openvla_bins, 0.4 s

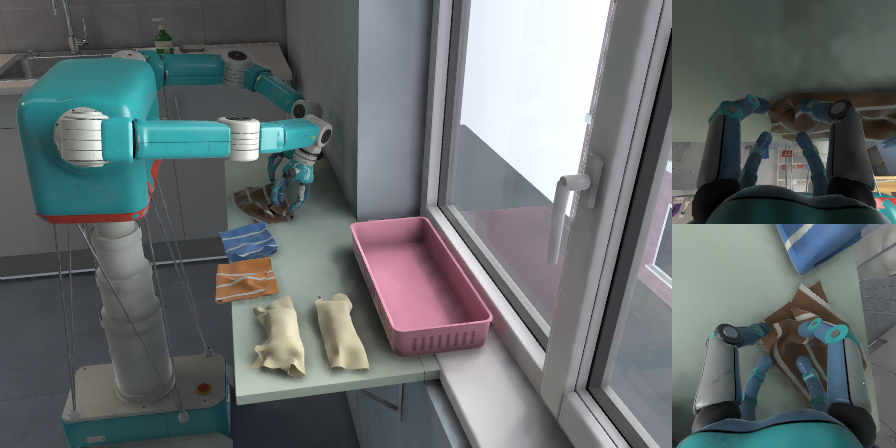R -134 -56 1665, -38 87 30, -50 -47 73, 47, tips 0 -30 123, 30 0 123, 0 30 123, -30 0 123. L -168 -137 1821, -40 84 36, 76 53 -39, 46, tips 0 30 123, 29 0 123, 0 -30 123, -30 0 123. Base. Camera 768, -1 -88 -47

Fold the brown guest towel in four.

122 102 112 140 162 115 94 128 128 128 128 128 128 128 128 128 128 128 128 126 102 117 133 142 103 94 128 128 128 128 128 128 128 128 128 128 128 128 128 128 128
